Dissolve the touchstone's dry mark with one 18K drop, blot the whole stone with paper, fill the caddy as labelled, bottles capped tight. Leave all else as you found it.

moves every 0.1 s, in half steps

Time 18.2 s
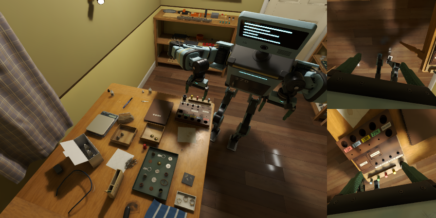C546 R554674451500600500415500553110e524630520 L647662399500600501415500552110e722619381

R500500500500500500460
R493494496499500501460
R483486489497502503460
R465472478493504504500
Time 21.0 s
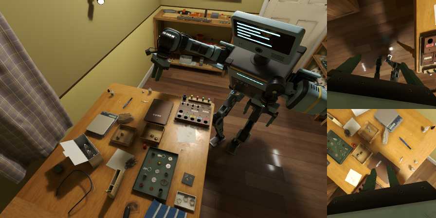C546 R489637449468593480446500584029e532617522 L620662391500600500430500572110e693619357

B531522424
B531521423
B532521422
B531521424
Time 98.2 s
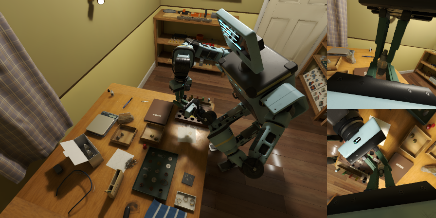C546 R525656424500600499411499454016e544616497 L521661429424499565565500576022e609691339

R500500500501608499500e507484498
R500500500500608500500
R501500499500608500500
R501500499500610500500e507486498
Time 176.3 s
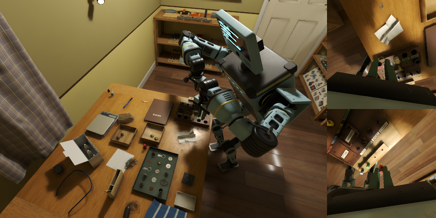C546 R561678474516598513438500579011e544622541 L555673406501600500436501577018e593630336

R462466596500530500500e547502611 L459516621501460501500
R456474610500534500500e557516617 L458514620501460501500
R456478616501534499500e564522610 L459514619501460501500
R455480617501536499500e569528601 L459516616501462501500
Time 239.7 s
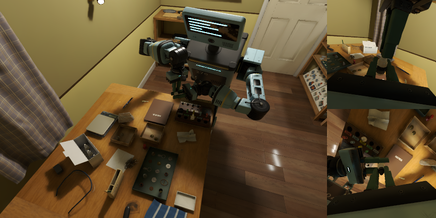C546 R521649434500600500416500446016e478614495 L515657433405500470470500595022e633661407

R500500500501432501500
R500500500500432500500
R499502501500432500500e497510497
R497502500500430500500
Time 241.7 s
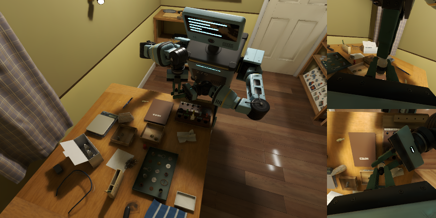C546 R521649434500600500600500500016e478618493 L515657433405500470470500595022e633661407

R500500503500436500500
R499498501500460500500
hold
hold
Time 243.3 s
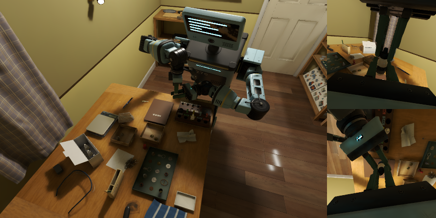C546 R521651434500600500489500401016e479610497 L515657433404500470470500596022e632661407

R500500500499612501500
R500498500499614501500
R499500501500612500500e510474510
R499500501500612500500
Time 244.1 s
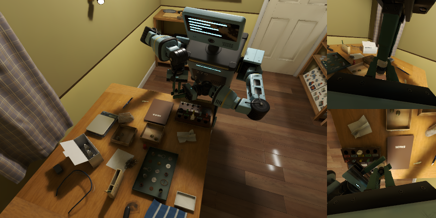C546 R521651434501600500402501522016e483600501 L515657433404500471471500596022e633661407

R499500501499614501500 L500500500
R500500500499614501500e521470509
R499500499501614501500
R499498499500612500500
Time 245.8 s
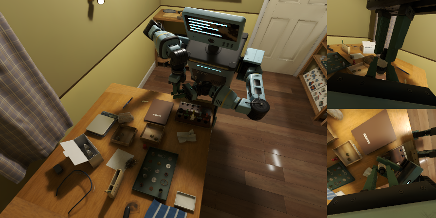C546 R521651434501600500551500586027e489592503 L515657434404500470470500596022e633662407

R501500501500428500500e466548484
R499502501500396500500 L499500499
R499500501500384500500
R501500501501382501500e486528489
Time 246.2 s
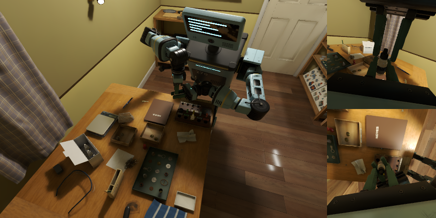C546 R521651434500600500486500599027e482601500 L515657433404500470470500596022e633662407

R500500500501384501500
R500500500500384500500e488524492
R499502501501384499500
R499500501500382500500e491522492
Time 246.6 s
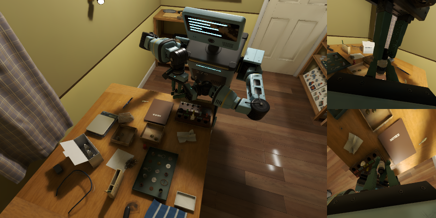C546 R521651434500600500422500562027e480607498 L515657433404500470470500596022e633661407

R500500500500384500500
R500500500501384501500e495520490
R499502499501384501500
R499500499500384500500e494520494
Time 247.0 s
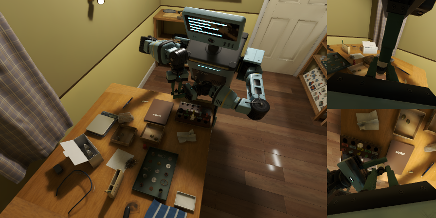C546 R521651434500600500402500481027e479612496 L515657433404500470470500596022e633661407

R500502500501382499500
R500500500500382500500e498518490
R500500500500382500500
R500500500500382500500e498516493
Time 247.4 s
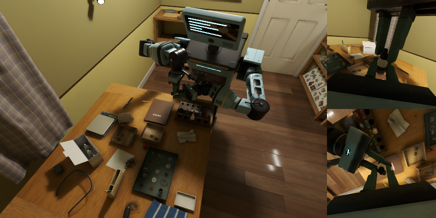C546 R521651434500600500453500412027e478616494 L515657433404500470470500596022e633661407

R499502499501384501500
R500500497500384500500
R501500499500384500500e501516490
R501500499500382500500
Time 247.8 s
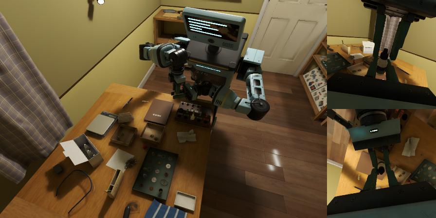C546 R520651434500600500546500411027e478620492 L515657433404500470470500596022e633661407

R501500499500382500500e500514494
R500500500500382500500
R501500501500384500500e500514494
R501500501500410500500
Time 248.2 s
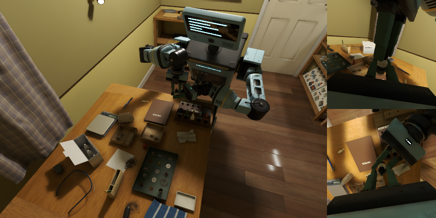C546 R521651434500600500595500468027e478624491 L515657433404500470470500596022e633661407

R500500500500456500500
R500500500500488500500
hold
hold
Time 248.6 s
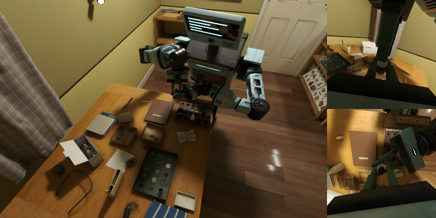C546 R521651434500600500600500499027e478624490 L515657433404500470470500596022e633661407

R500500500500502500473
hold
R500500500500500500500
hold
hold
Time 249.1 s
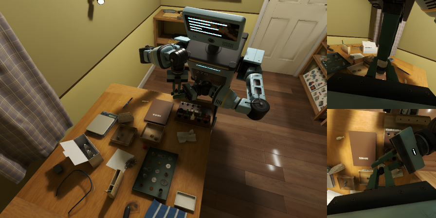C546 R521651434500600500600500498016e478624490 L515657433404500470470500596022e633661407

hold
R499500499500524500500e499486507
R499500499500568500500
R500500500500598500500e500480508
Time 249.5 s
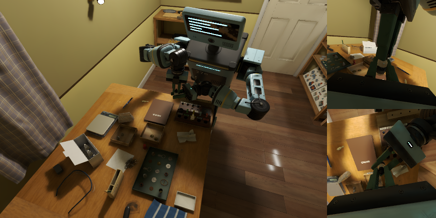C546 R521651434500600500594500466016e478622491 L515657433405500470470500595022e633661407

R499500501499608501500
R497500500499606501500e500480508
R497500500501608501500
R497500500501610501500e503482506
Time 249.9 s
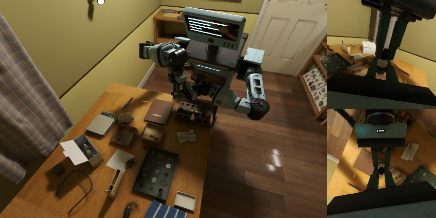C546 R521651434501600500540500409016e478619493 L515657433404500470470499596022e633662407

R499502501500610503500
R499500501500606503500e503480508
R499500501501608501500
R499500501501608501500e504480507
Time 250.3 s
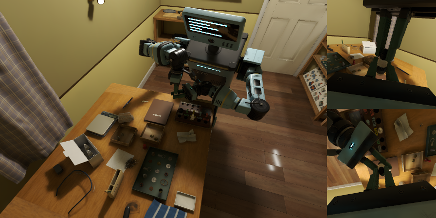C546 R521651434501600500462500408016e478615495 L515657433404500470470499596022e633662407

R499500501501608501500
R499500501501608501500e506476508
R499500501501608501500
R500500500500608503500
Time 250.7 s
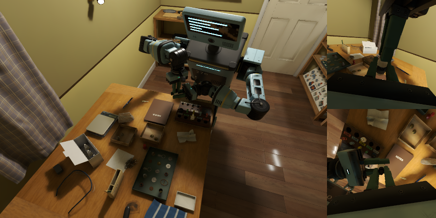C546 R521651434501600500407500464016e479611497 L515657434404500471471500596022e633661407

R500500500500610503500e509476508
R500500500500610500500
R500500500500608500500e510474510
R500500500501596501500
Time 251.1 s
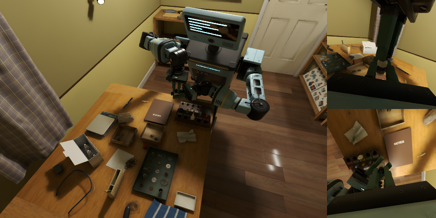C546 R521651434501600500409501542016e480606498 L515657433404500470470500596022e633662407

R500500500500578503500e504494501
R500500500500566503500e497514492
R500500500501562501500
R500500500500560500500
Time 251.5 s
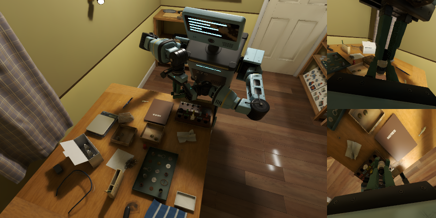C546 R521651434501600500441500580016e480607498 L515657433404499470470499596022e633662407

R500500500501560501500
R500500500501560501500
R500500500501562501500e500504497
R500500500500562503500
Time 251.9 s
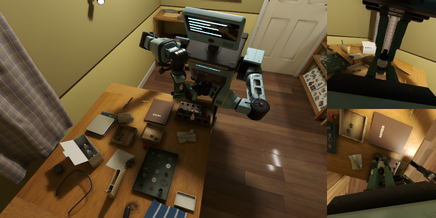C546 R521651434501600500476500597016e480606498 L515657433404499471471499596022e633662407

R500500500500560500500
R500500500500560500500 L500500500499498499500
R500500500500562500500e499504499 L500500500
R500500500500562500500
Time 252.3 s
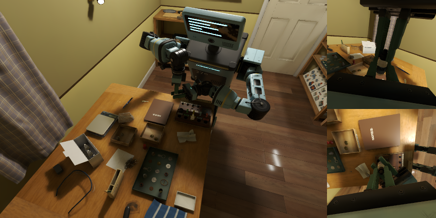C546 R521651434500600500520500598016e481606498 L515657434404500471471500596022e633661407

R500500500500498500500e500500500 L500500500500498500500
hold
hold
L500500500500502500500
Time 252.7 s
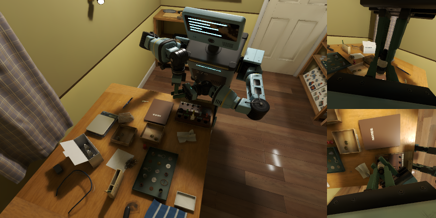C546 R521651434500600500520500598016e481606498 L515657434405500470470500595022e633661407

hold
L500500500500502500518
hold
hold
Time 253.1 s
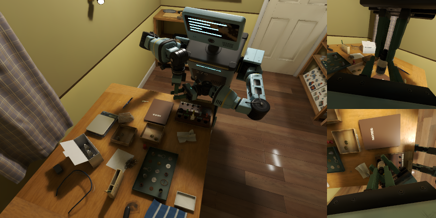C546 R521651434500600500519500598016e481606498 L515657434404500471471500596040e633661407

hold
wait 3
L504500501
L511500503
L531500510
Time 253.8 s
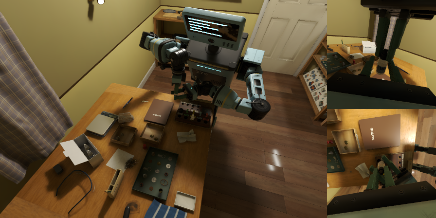C546 R521651434500600500519500598016e481606498 L516657434404500471471500596040e634661407

L553500517
L571502509504496493500e551486493
L579504495508490483500e556464490
L580508468513482469500e561440488
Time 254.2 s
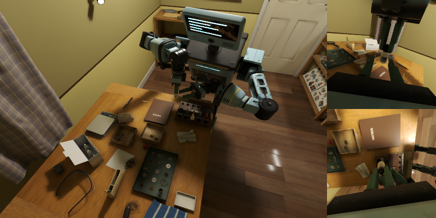C546 R521651434500600500519500598016e481606498 L530658435405507468468499595040e644658406

L576514443520476456500e556418493
R504500498 L582514434527472448500e557408498
R511500494 L592514438530470448500e557412507
R527500489500498500500 L603514446533470448500
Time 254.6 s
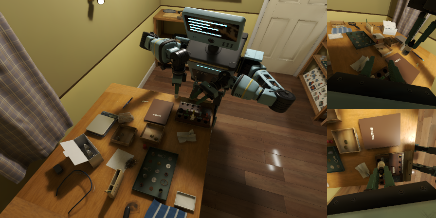C546 R522651434500600500519500598016e481606498 L545660424419539457452498588040e657641405

R553504479500494500500 L616514456535470448500
R576516470500488500500 L626512465540470449500
R585534465500478500500e555510448 L634512470543470452500e570466522
R584554464500466500500e554520446 L635512477545470455500e569476529
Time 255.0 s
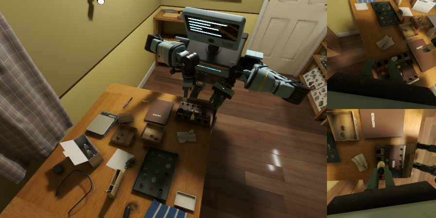C546 R537655428500600500510500600016e491607488 L574664414454579460432498573040e672632410

R580570465500458500500e551534446 L637508478550468456500
R569572471499460499500 L628508481550470459500
R553566479499470499500 L616510486549472463500
R541556483499482499500 L595510490543474469500
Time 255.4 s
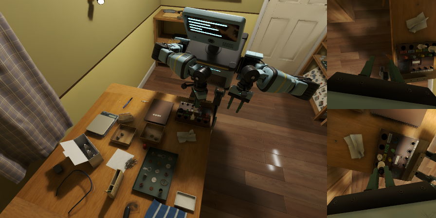C546 R551670422500600500482500598016e500614478 L602666410487598485417497555040e684632415

R531548488 L561512494532482478500
R527544489500496500500 L528512496518490487500
R522542491 L510506498507494493500
R521536492
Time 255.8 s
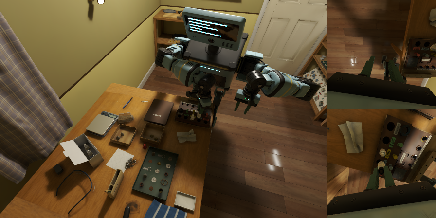C546 R557679419500600500478500597016e505620474 L610668409499600500412499547040e686633415

R514526494e511506494
R508516497 L500500500500500500500
R504506498
hold
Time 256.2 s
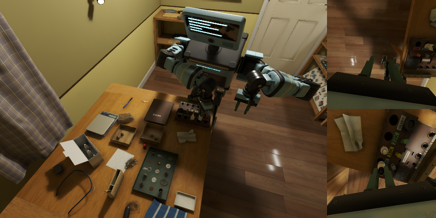C546 R560683418500600500478500598016e507621472 L610667409499600500412499547040e686633415

hold
hold
R496500499
R494500497
R493502496
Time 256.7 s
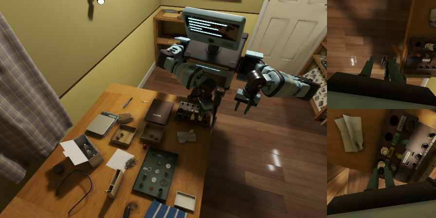C546 R559684418500600500478500598016e506622473 L610667409499600500412499547040e686633415

R493502496
R494504497
R497504497
R499506499
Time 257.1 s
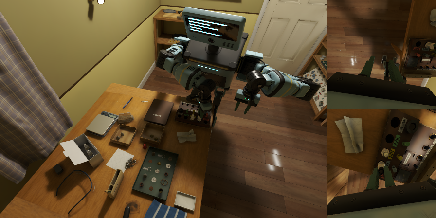C546 R558684417500600500478500598016e506622472 L610667409499600500412499547040e686633415

R497508500
R497510500
R499510501
R500510500
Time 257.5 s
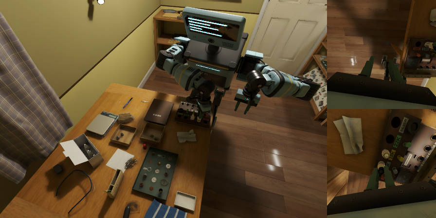C546 R558686417500600500478500598016e506623472 L610667409499600500412499547040e686633415

R500508500
R500508500
R500510500
R500510500
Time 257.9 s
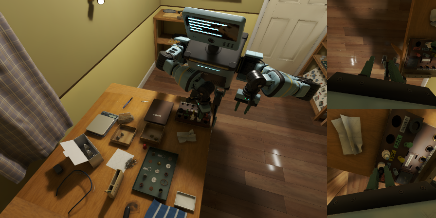C546 R558688417500600500478500598016e505624472 L610667409499600500412499547040e686633415

R503508500
R503506500
R500502500
hold
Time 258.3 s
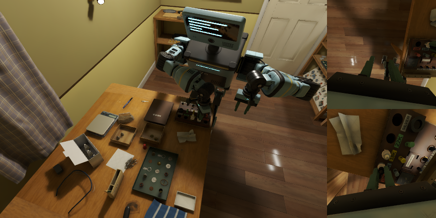C546 R558690417500600500478500598016e506625472 L610667409499600500412499547040e686633415

hold
R500500500500498500510
R500500500500498500507
hold
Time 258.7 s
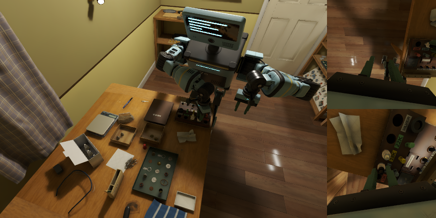C546 R558690417500600500477500597026e505625472 L610667409499600500412499547040e686633415

hold
hold
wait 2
R500494500
R500486500
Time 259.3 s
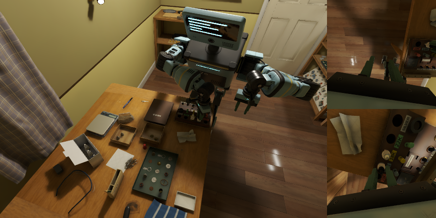C546 R558689417500600500477500597023e505625472 L610667409499600500412499547040e686633415

R500472500
R499462501500498500500
R485458513500490500500
R467458526500482500500e464470526
